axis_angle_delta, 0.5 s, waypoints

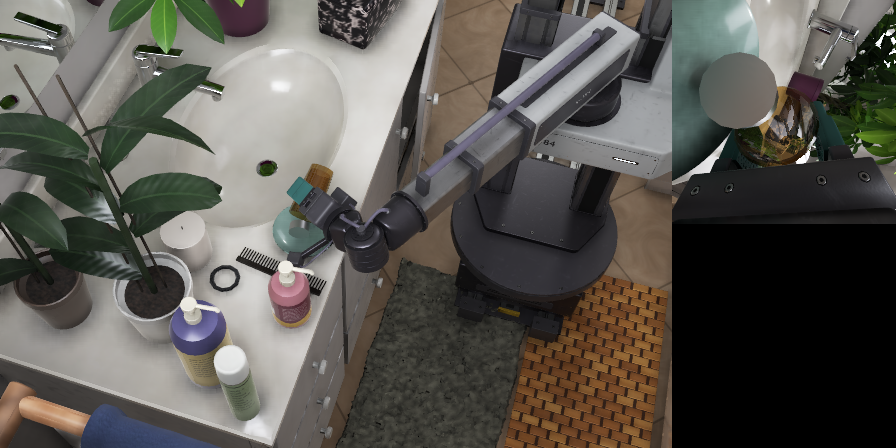R 486 -433 67, -56 -77 -29, 23 -49 84, 53. Base. Camera 1242 -103 1257, -51 -19 -84, -31 95 -2

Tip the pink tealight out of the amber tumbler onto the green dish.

position: 0.0 0.0 0.0; rotation: -0.59 0.81 -0.07 0.3; gripper: 4.8
base: 0.0 0.0 0.0
